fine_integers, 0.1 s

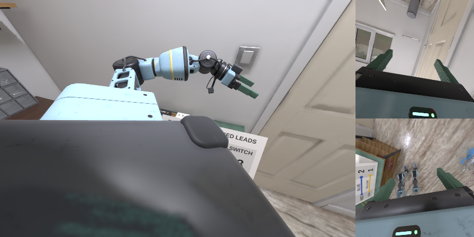R 389 -187 361, 0 0 -100, 0 -100 0, 110. L 499 396 382, 71 -61 -36, 62 78 -10, 110. Base. Head 72 42. Camera 87 80 608, 23 71 -67, 95 -31 0
38946,-18653,36065,31408,3,43,11000,49932,39584,38224,5891,18829,-5375,11000,0,0,0,12559,7314

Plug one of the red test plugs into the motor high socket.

38940,-18651,36118,31408,5,52,11000,50461,39548,35390,6478,19886,-5288,11000,6,-10,1,12555,7314
